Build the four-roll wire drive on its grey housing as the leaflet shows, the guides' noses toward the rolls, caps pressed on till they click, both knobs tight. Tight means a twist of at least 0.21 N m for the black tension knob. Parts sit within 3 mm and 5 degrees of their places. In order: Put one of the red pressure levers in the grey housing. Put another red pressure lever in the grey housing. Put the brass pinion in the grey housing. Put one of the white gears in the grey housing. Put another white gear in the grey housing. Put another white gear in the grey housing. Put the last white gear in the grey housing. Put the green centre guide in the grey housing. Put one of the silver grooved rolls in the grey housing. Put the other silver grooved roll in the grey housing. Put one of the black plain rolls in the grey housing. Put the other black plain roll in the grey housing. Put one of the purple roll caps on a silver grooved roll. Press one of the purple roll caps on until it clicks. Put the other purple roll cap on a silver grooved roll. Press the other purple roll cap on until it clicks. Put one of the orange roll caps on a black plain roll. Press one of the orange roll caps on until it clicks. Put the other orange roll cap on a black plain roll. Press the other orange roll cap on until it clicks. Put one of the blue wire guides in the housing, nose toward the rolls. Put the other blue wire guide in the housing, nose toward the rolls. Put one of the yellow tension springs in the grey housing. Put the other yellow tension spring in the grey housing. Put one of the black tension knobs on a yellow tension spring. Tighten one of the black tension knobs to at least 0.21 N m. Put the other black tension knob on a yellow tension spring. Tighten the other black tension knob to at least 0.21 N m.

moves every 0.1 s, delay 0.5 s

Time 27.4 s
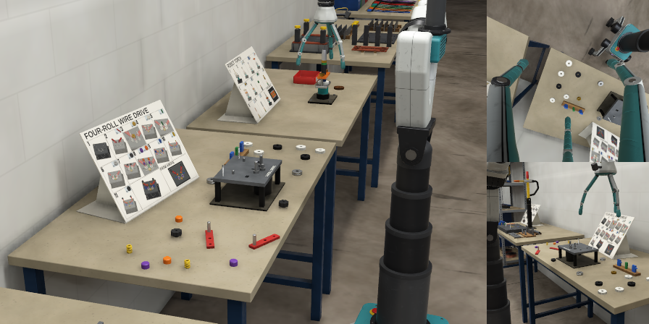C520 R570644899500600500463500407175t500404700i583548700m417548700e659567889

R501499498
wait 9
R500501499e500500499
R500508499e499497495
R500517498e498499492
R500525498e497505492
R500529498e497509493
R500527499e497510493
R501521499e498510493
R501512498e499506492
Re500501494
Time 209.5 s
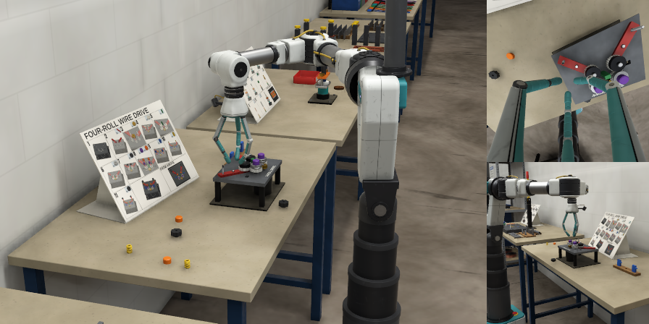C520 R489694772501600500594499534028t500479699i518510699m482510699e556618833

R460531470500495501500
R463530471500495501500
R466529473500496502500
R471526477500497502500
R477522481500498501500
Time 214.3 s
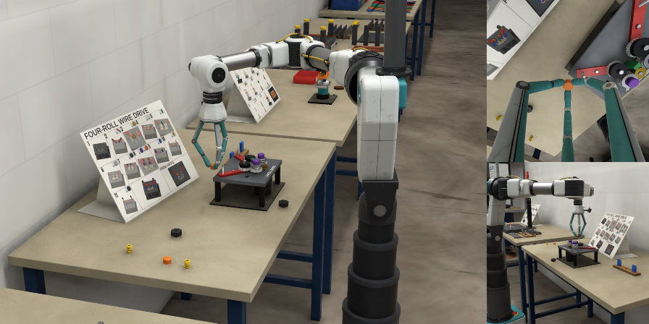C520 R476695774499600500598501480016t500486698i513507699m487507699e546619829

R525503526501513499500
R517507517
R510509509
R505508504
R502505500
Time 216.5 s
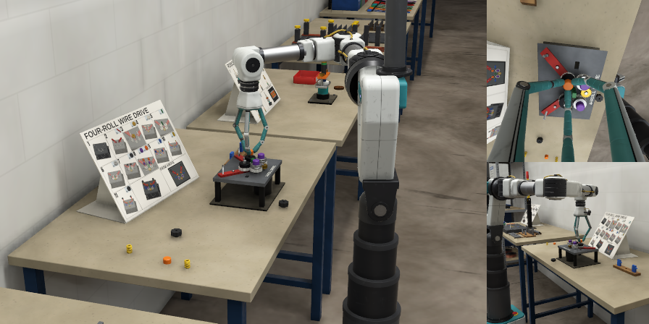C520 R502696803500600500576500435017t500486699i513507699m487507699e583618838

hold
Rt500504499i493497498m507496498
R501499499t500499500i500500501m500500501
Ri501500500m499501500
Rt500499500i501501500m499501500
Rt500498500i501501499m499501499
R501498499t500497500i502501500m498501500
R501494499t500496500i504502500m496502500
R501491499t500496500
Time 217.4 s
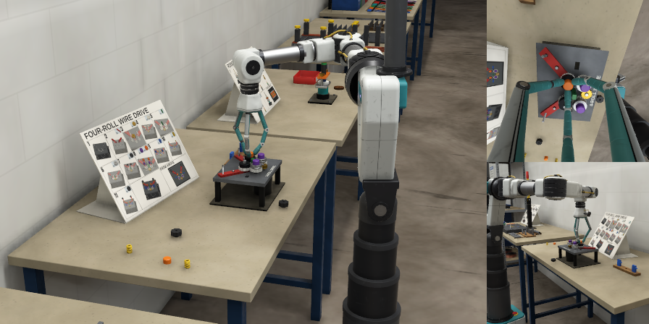C520 R502698803500600500576500435019t500484699i514508700m486508700e583619838

R501489499i502502500
R501490498i501501500m499501500
R501493499
hold
hold
hold
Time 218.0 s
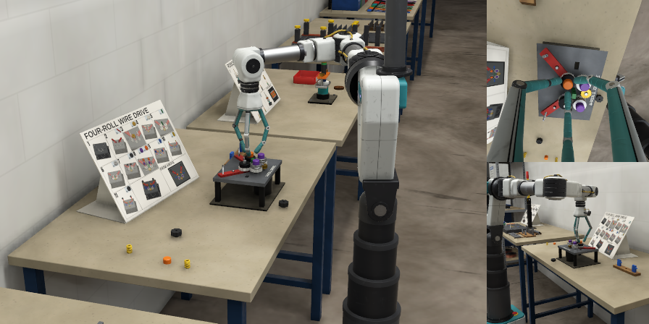C520 R502696803500600500576500435030t500479699i519510699m481510699e584618838

Rt500501500i498499500m502499500
R501500498t500507500i493496500m507496500
Rt500510500i490494500m510494500
R501500498t500510500i491495500m509495500
R501500499t500502499i495497498m505497498
R501500499t500500501i499500500m501499500
R501503499t500500501i499500500m501499500
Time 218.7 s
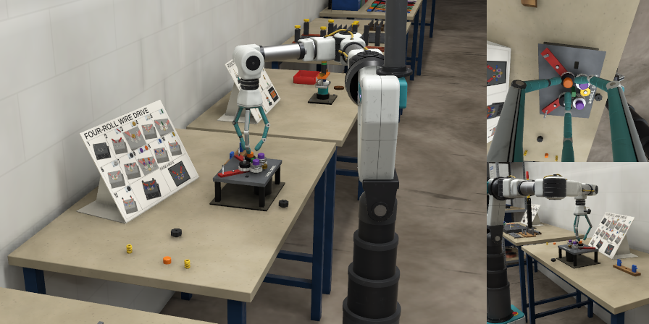C520 R502694803500600500576500435031t500478699i519511699m481511699e584618838

R501505498t500506499i494497499m506497499
R501507499t500503500i501500501m500500501
R501508499t500502499i496498499m503499499
R500508499t500505498i492496497m506497498
hold
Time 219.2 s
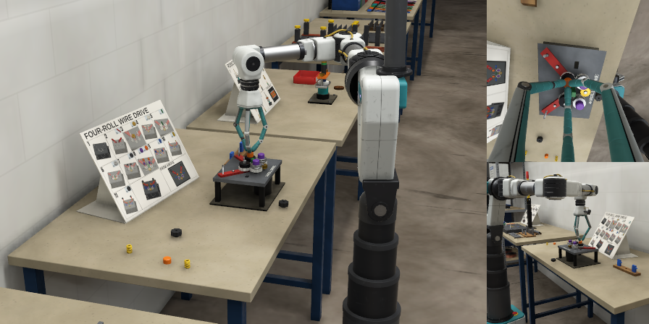C520 R502695803500600500576500435007t500488699i508504698m492504698e584618838

Rm504498499
hold
hold
R500497497t500503499i493496498m501499499
R499489494500499500500t500496500i499500500m494503501
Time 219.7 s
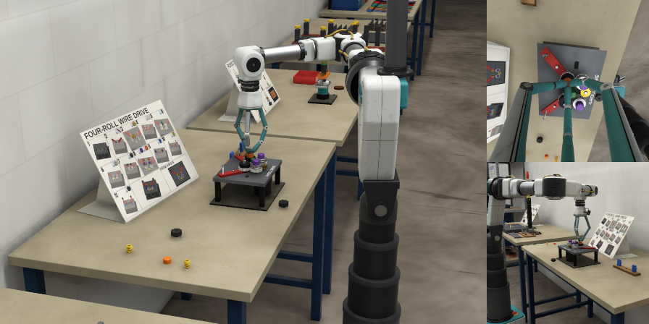C520 R502696802500600500576500435003t500491698i509505698m495503697e583618837

R494483483499496500500t500490501i507504501m487507502
R489481470500493500500t500488502i512506502m487508502
R482487456500489500500e463497497
R477494446500487500500e452498494
R475499442500486500500i501501500e446497490
R476502441500486500500e447499488
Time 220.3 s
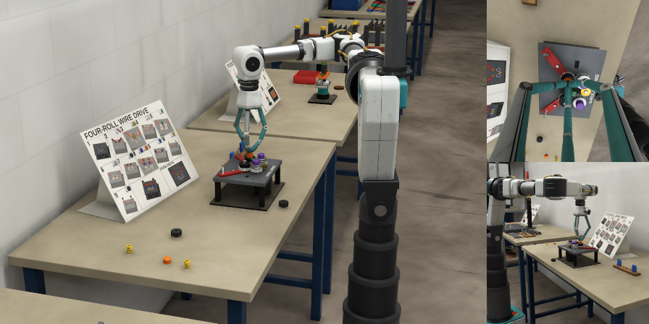C520 R502694802500600500577500436005t500489698i507505698m493504698e583618838

R476505441500486500500e447500485
R476509442500486501500e446502480
R476513442500486500500
R476515443499486500500
R477515443499485501500
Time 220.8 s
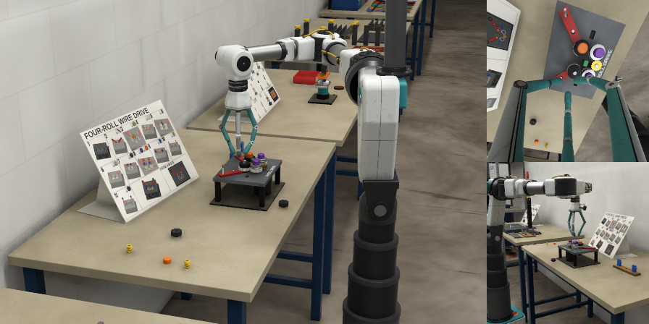C520 R492691781501600500587500451028t500480700i518510700m482510699e565618835

R477515443499485501500
R477515443500485501500
R476516443500486501500e455507461
R476516443500486501500e458507459
R476515443499486501500e462508458
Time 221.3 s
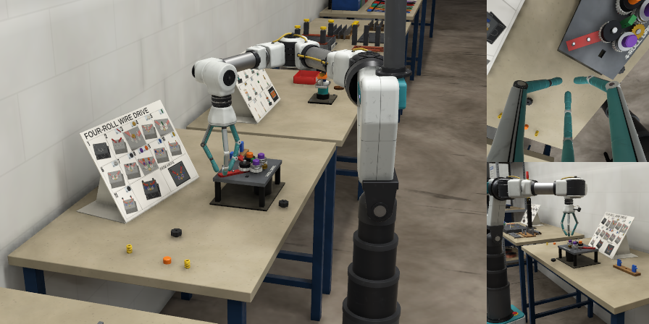C520 R481696755501600500596499471028t500480700i518510700m482510699e538618825

R477515443499486501500
R477516443500486501500
R477516443500486501500
R477516443500485501500
R476515444499485501500
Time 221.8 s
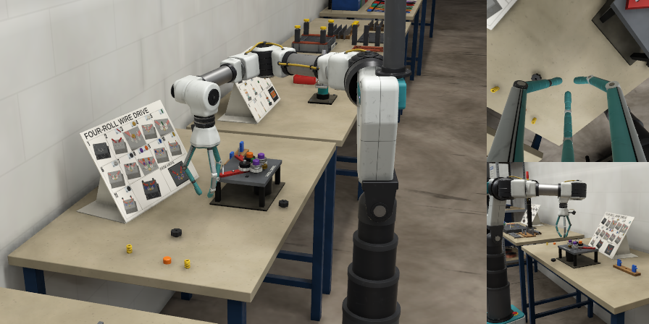C520 R470704730501600500600499494028t500480700i518510700m482510699e516622807

R476515444499486501500
R477515447500487501500
R480515450500488501500
R483516458500489501500
R487515466499492501500
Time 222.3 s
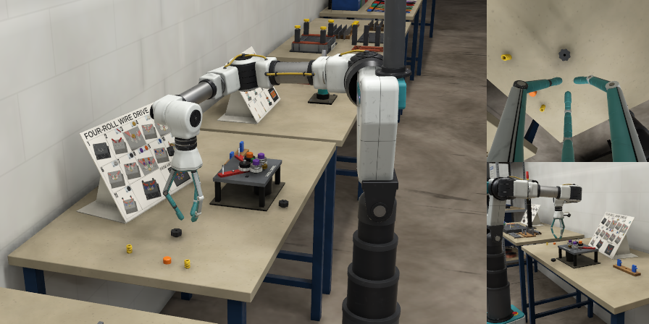C520 R458711704501600500599499516028t500480700i518510700m482510699e500627784

R491514477499495501500
R495513485
R498511493500499501500
R500507497
R501504499
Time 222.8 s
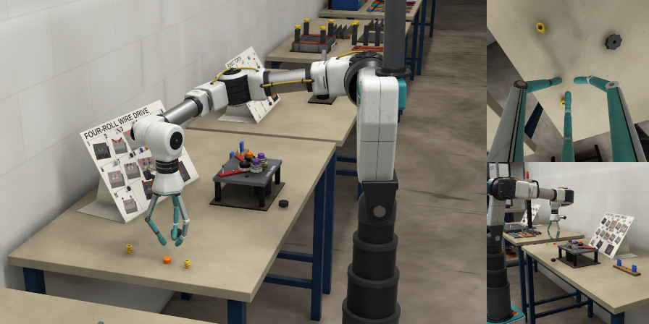C520 R448719682501600500594499535028t500480700i518510700m482510699e492632760

hold
hold
hold
R501504499
R501508500
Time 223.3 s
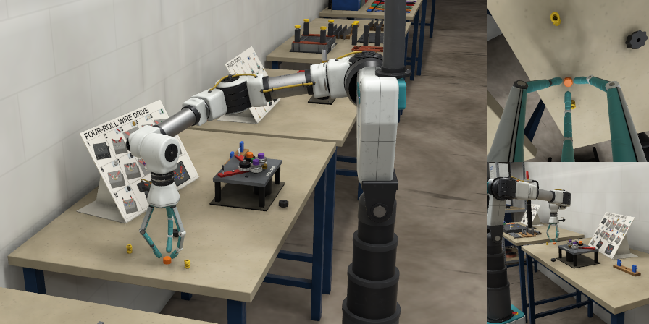C520 R446724677500600500592500538028t500480700i518510700m482510699e491635753

R501509500
R501506499
R501503499
hold
hold
hold
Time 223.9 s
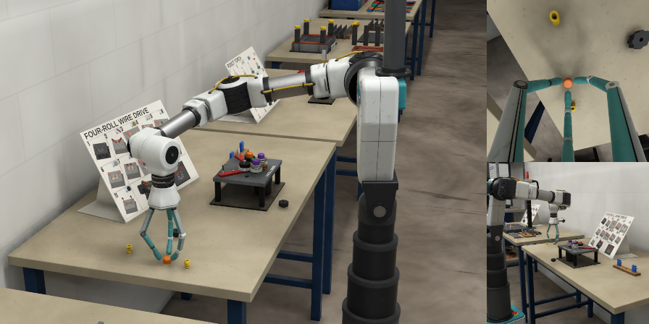C520 R446726677500600500592500538028t500480700i518510700m482510699e491636752

Rt500506500i496498500m504498500
hold
Rt500506500i496497500m504498500
Rt500506500i496497500m504497500
Rt500502499i497499499m502498499
Rt500506497i492496497m507495497
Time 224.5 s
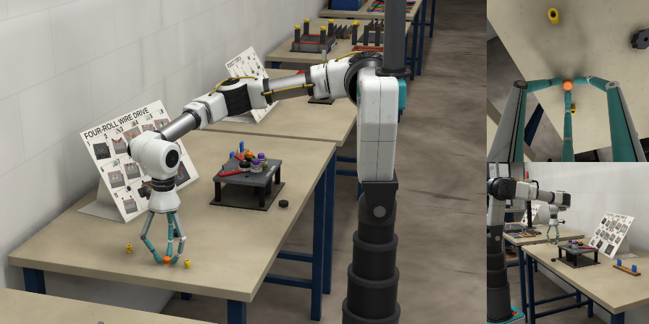C520 R446728677500600500592500538028t500480700i518510700m482510699e492637752

Rt500510496i487492495m512493495
Rt500511496i486491494m514492494
R501496500
R502490503m514493495
R506484511500501500500
R512480522500502500500
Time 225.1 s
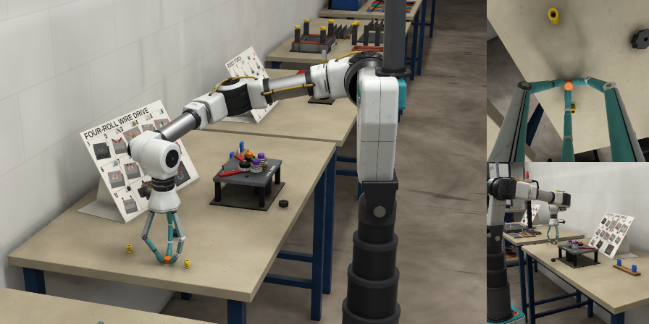C520 R446728677500600500592500538018t500486699i514509700m486508699e492637752

R518479536500503500500
R523478547500504500500
R527479555500505499500
R528480557500505499500e520485559
R528481557500505499500
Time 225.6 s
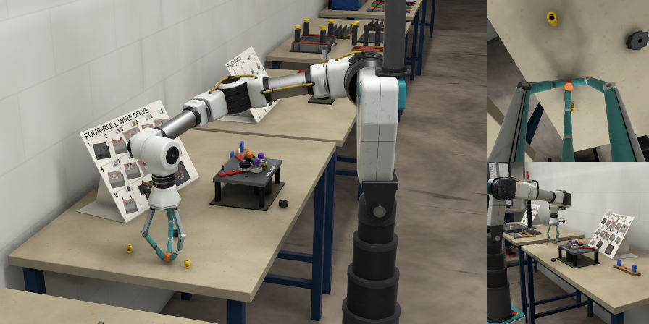C520 R447725679500600500593500538016t500487699i513508699m486508699e492636755

R528482557501505499500
R528482557501505499500
R528481557501505499500
R528481557500505499500
R528481557500505499500
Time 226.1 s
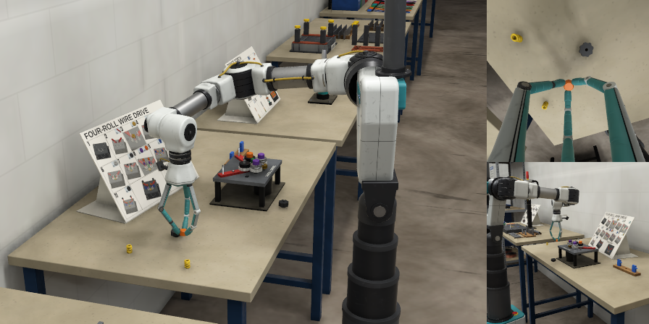C520 R457716700500600499595501532016t500487699i513508699m486508699e497630779

R528481557501505499500
R528481557501504499500
R528481557501504499500t500509497i486493495m515494495
R528481557500505499500e557490538
R528481557500505500500e558490533
